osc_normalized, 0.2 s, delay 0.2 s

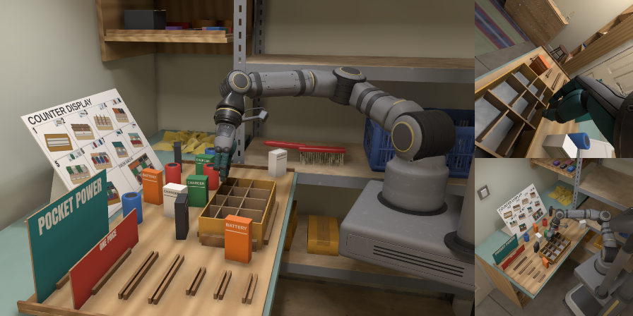R 444 199 133, 3 4 -100, -25 97 3, 7, tips 13 25 105, 13 53 106, 6 37 61. Base. Camera 5 933 461, 46 -83 -32, -87 -48 1

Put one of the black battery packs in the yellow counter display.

[0.103, 0.172, -0.054, 0.020, -0.076, 0.115, 0.36, 0.000, -0.070, 0.000, 0.000, 0.069, 0.000, 0.000, 0.000, 0.000, 0.000, 0.000, 0.000]
